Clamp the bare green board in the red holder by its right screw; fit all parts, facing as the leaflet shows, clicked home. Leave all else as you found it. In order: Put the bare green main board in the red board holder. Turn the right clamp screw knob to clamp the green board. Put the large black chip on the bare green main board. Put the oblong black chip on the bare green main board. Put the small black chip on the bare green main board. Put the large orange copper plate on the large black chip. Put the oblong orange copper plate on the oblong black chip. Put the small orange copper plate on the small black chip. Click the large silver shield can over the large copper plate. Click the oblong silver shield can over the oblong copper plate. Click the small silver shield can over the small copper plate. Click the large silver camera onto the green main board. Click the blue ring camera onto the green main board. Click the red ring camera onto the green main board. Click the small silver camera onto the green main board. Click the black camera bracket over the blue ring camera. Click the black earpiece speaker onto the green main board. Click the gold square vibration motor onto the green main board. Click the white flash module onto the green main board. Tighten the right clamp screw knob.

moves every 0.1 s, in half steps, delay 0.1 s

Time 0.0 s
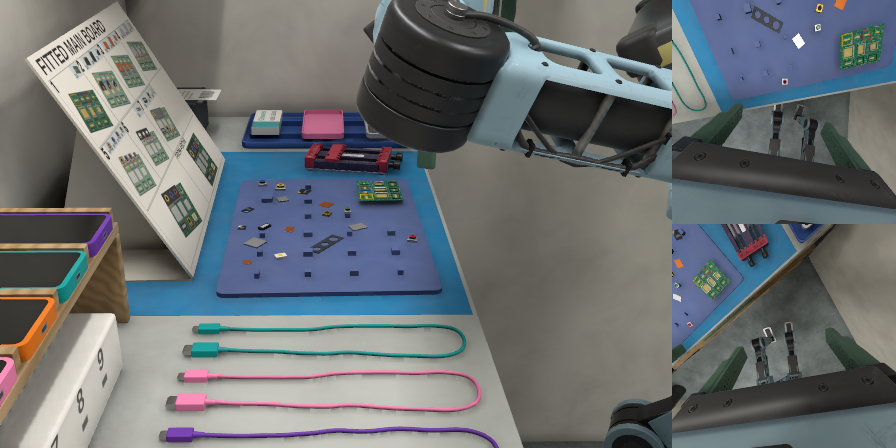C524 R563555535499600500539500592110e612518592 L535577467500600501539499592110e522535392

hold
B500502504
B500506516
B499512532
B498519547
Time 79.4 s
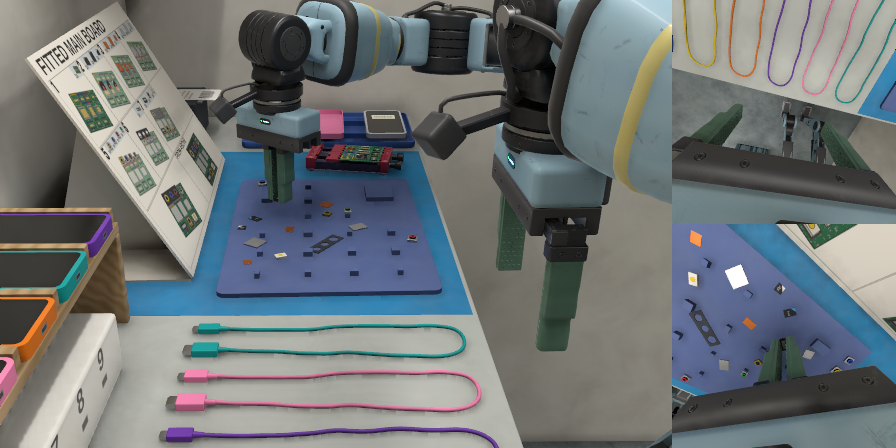C524 R483601491499600500420500560008e544557538 L542577376500600501495499600110e574538308

R501522506
R500514500
R500504500500500500508
R500500500
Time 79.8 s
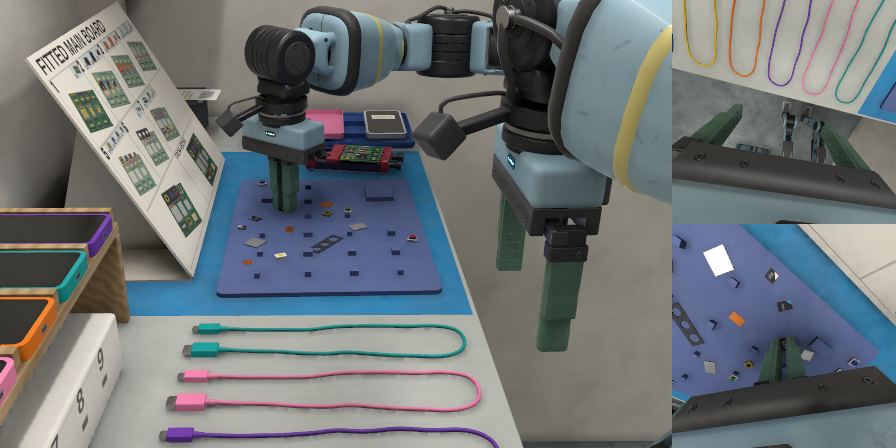C524 R484606493499600500420500560008e545558540 L541577376500600501495499600110e574538308

hold
hold
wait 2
R500498500500500500508
R498486499
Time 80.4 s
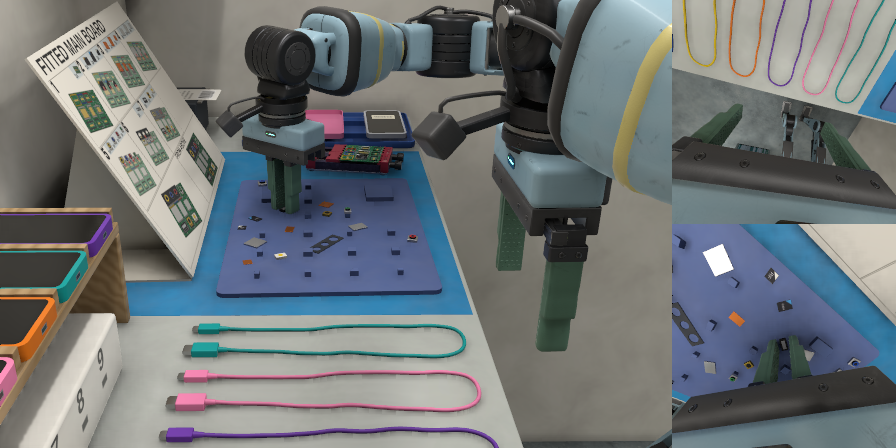C524 R484606493499600500420500560016e545558540 L541577376500600501495499600110e574538308

R498474499
R500478500
hold
hold
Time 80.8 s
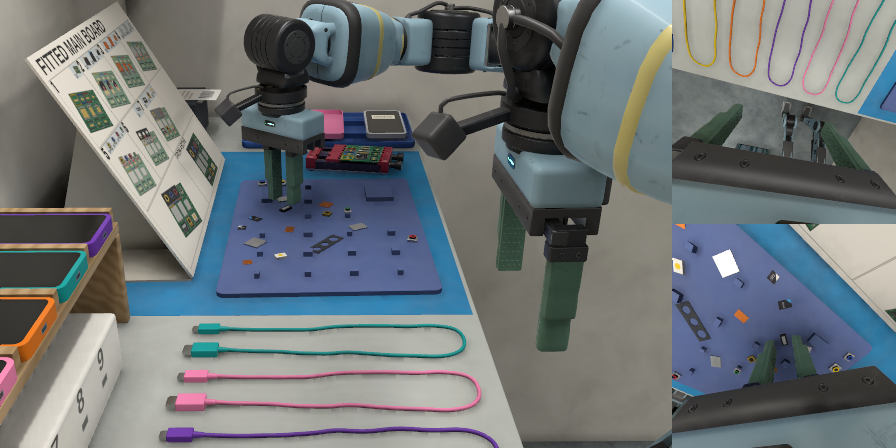C524 R484602493499600500420500560024e545556540 L541577376500600501495499600110e574538308

hold
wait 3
R495482496501510498500
R489466494501526498483
R485470490502548497500
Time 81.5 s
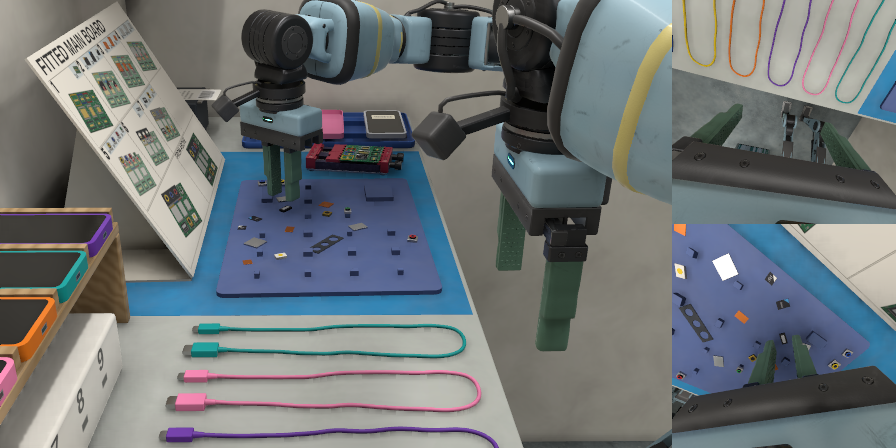C524 R483599493500600500423500564024e545556539 L541577376500600501495499600110e574538308

R482484491504568495500
R479494488504578495500e482490462
R479498488504578495500e483486463
R480500489502578494500
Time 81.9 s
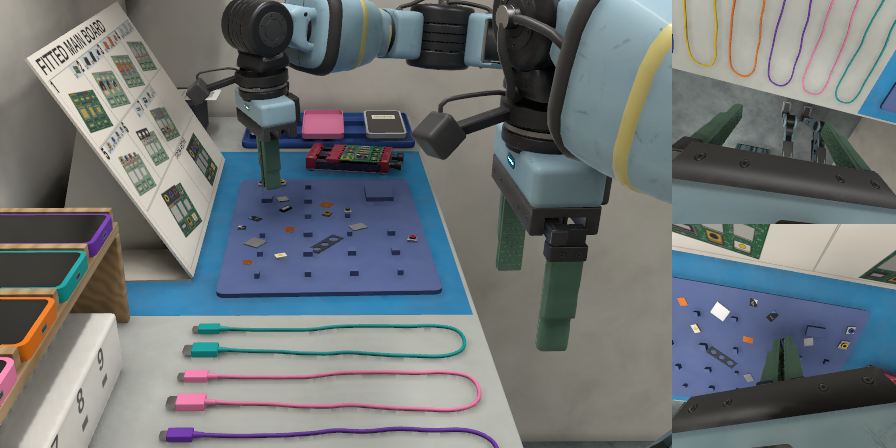C524 R479596490504600501464501593004e541553533 L541577376500600501495499600110e574538308

R480500489502580494500
R480500489502578494500
R482502488499572494500
R483504489498564496500
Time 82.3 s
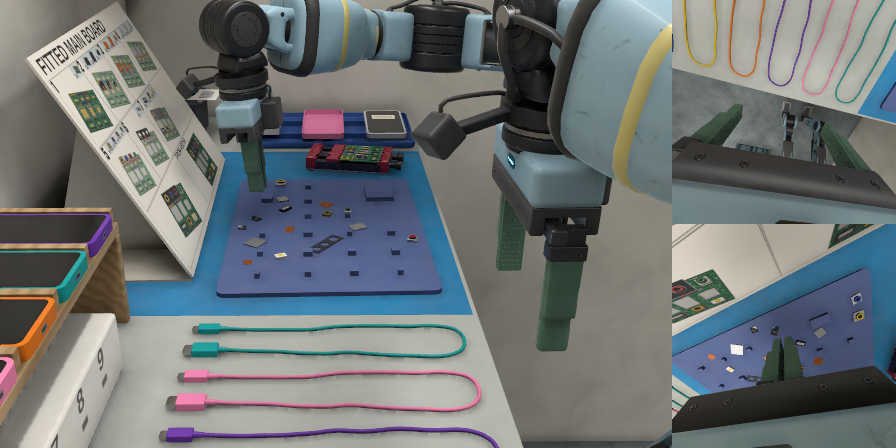C524 R475596488510599498522500598004e538553525 L541577376500600501495499600110e574538308

R486506492500552497500
R491514495500536497500
R492518497498522499500
R496514499
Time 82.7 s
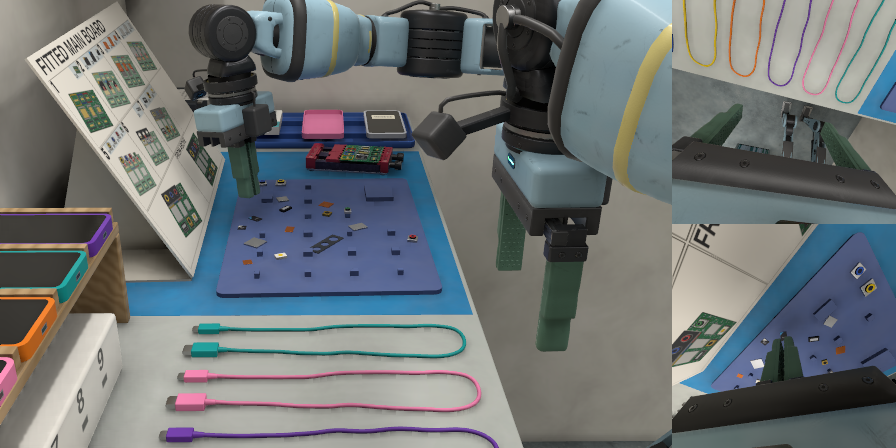C524 R473598486511599493552500586004e537554520 L541577376500600501495499600110e574538308

hold
hold
hold
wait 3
R521512486500506500500
